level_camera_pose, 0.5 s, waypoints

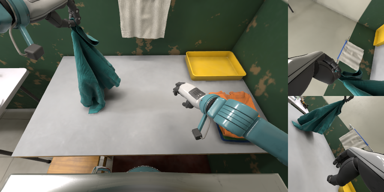R 148 427 276, 0 93 38, -51 -33 80, 37, tips 15 21 125, 21 73 126, 4 73 126. L -208 186 386, 0 79 61, -51 53 -68, 0, tips 15 -45 121, 23 -55 125, 4 -54 123. Base. Head 0 56. Camera 596, 0 83 56, 100 0 0
R537607319500593538449467580037t500500500i500500500m500500500 L448546346500579561449553432000t500500500i500500500m500500500 B500500500 E500500

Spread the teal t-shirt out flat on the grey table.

R542605320500591542447464577037t500499500m500501500 L456529348499570572450562439000t503481491i497515493m500504498
